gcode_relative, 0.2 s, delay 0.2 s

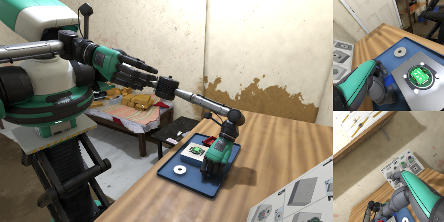R 450 116 399, 43 83 -35, 88 -48 -6, 96, tips 15 -12 123, 21 106 124, 4 106 125, -13 107 122, -28 104 102. L 561 293 0, -14 0 -99, -4 100 1, 21, tips 17 -22 106, 17 -72 107, 6 -44 74, -10 -40 66, -22 -39 60. Base. Camera 851 -250 502, -62 68 -39, 75 66 -3

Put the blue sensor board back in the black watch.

T2 G91 G1 X-0.5 Y-0.7 Z-0.1 A0.0 B0.0 C0.0 S16.7
T2 M100 (thumb) 0.1 -3.5 -0.3
T2 M100 (index) 0.1 5.1 -0.1
